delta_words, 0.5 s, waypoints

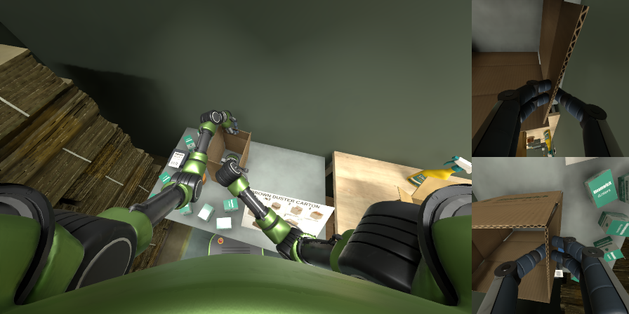R -37 743 356, -14 96 23, -31 18 -93, 0, tips 0 -8 144, 12 9 147, -12 6 146. L 0 743 615, 45 89 8, 30 -23 93, 0, tips 0 9 145, 12 -6 145, -12 -7 146. Base. Head 0 60. Camera 1041, 0 87 50, 100 0 0

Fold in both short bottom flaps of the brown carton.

R right 2 up 2 away 19 ccw 1 open 3t500498500i500502500m500502500 L left 2 down 6 near 21 tipaway 1 tipleft 2 open 2t500502500i500498500m500498500 B500500500
